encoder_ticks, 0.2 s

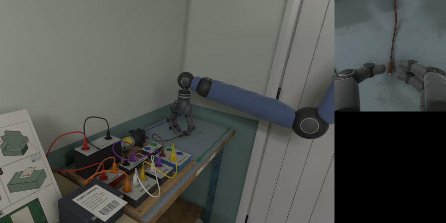R joints 23 5 23 79 -23 -103 37, 806 -465 843, 0 0 -100, 79 -61 0, 20, tips 0 -22 158, 15 21 161, -15 21 160. Torso joints 933. Base. Camera 742 553 1304, 13 -94 -33, -98 -16 8
2313,2100,2309,2946,1787,875,2471,20,0,-22,158,15,21,161,-15,21,160,933,0,0,2048

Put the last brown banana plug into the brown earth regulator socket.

2308,2105,2304,2932,1790,895,2472,21,0,-22,158,15,21,160,-15,20,160,933,0,0,2048
